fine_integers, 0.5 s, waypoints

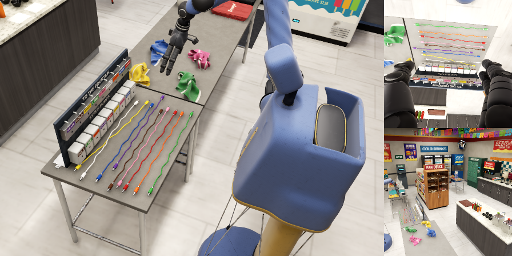R 592 -243 591, 20 -1 -98, 3 100 0, 152, tips 0 -89 177, 15 87 179, -15 87 179. Base. Camera 150 1082 1547, 16 -69 -71, -95 -30 8
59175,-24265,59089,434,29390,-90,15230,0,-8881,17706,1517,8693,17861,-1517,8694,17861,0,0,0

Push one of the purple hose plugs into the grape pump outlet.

62132,-20791,52391,-2650,29415,240,11399,0,-7165,17646,1517,6303,17802,-1517,6304,17802,-4,0,-2
